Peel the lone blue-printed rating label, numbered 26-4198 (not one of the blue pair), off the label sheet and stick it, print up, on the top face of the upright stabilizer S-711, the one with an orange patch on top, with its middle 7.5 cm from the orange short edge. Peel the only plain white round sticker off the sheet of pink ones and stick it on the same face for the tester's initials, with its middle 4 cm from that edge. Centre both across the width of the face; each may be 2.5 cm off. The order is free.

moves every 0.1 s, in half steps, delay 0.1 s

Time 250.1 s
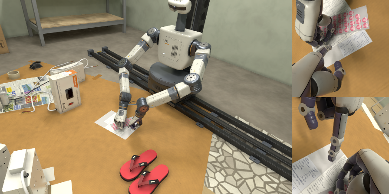C533 R475738508500600495480495402000t517539606i520549608m507544565r491541558l479541552e470665612 L506724490538590481581457460000t533422595i526357597m505460564r490462559l478462555e578634499

R498468501
R500472500
R501486502m500501499r500501499
hold
hold
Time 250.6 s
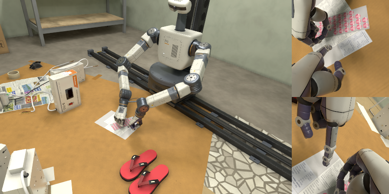C533 R475732508499600495480495402000t517539606i520550608m507545563r490542556l478541551e467662613 L506724490538590481581457460000t533422595i526357597m505460564r490462559l478462555e578634499

hold
R499472506492502503500 L513474505
R495442513486506505500 L527450510
R489416522479510505500 L536434509
R487410526476510505500 L535438512
R479402532473510507500 L535436512
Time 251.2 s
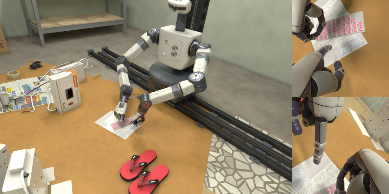C533 R474722510497599487476486404000t517539606i520550608m507545563r490542556l478541551e463662620 L511716491538590480581457460000t533422595i526357597m505460564r490462559l478462555e585629495

R471398535474510508500e468490566 L535436512e543458484
R462396539474512508500e468484566 L537436511e544456486
R458398542476512507500 L535436512
R453406545479512508500 L535438512
R448408544481512508500 L532440511
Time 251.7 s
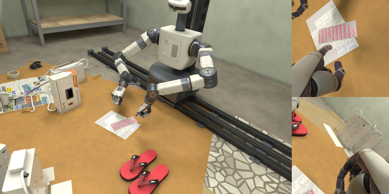C533 R466696519488593465469463412000t517539606i520550608m507545563r490542556l478541551e456660637 L520700494538591480581457460000t533422595i526357597m505460564r490462559l478462555e597619491

R443412545483512507500 L522462507
R439416548486512505500e474462557
R434420549489512505500
R429420548491512504500
R426426547495510503500
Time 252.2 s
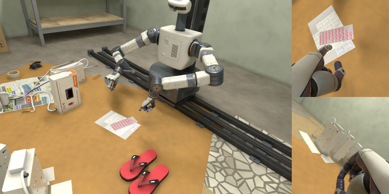C533 R451673530478586454463449422000t517539606i520550608m507545563r490542556l478541551e450653652 L524691496538590480581457460000t533422595i526357597m505460564r490462559l478462555e603615490

R423430550497510502500
R420436549500512500500
R414440551502512499500e483440546
R408446550505512497500
R405454550507512495500
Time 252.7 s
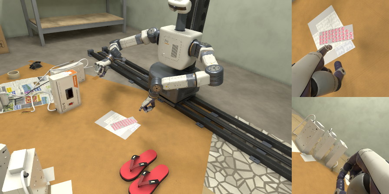C533 R430656543473585455456447427000t517539606i520550608m507545563r490542556l478541551e445640665 L524691496538590481581457460000t533422595i526357597m505460564r490462559l478462555e603615490

R403460549510512493500
R400468549511512492500
R395478549513512491500
R394490548515512490500
R393504546518512487500
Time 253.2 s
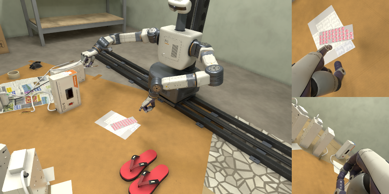C533 R405646556474590465445457428000t517539606i520550608m507545563r490542556l478541551e443629671 L524691496538590481581457460000t533422595i526357597m505460564r490462559l478462555e603615490

R397516541517510486500
R406528537517510486500
R417534532515510487500
R432540526514510488500e493498466
R443542520512508489500e495496469
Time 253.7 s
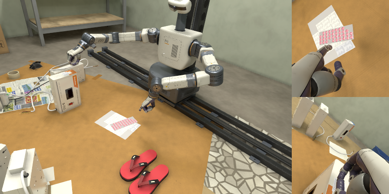C533 R380651566483597481435475429000t517539606i520550608m507545563r490542556l478541551e441626665 L524691496538590481581457460000t533422595i526357597m505460564r490462559l478462555e603615490

R457544518511506492500
R470540514510506493500
R484528509
R494510502502502499500
hold
